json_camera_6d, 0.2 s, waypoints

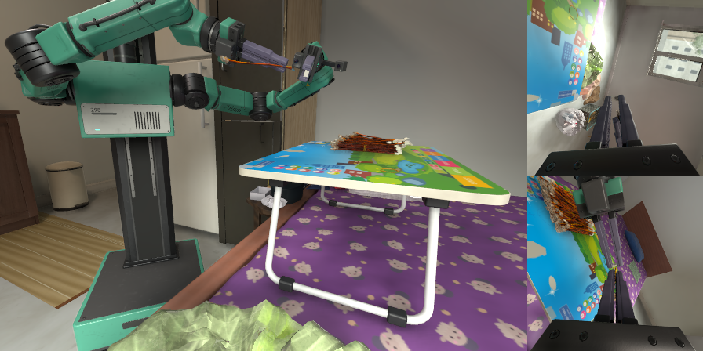R 37 -236 524, 91 41 -6, 21 -58 -79, 2. L 90 -222 532, -23 53 -81, 20 -79 -58, 12. Camera 835, 0 -97 -23
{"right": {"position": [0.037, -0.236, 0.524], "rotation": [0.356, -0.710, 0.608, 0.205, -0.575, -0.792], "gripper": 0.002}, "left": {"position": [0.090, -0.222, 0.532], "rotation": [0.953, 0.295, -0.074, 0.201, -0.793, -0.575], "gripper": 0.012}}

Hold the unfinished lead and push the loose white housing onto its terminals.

{"right": {"position": [0.037, -0.237, 0.524], "rotation": [0.281, -0.509, 0.814, 0.305, -0.756, -0.579], "gripper": 0.000}, "left": {"position": [0.090, -0.220, 0.534], "rotation": [0.925, 0.379, -0.028, 0.282, -0.732, -0.620], "gripper": 0.002}}
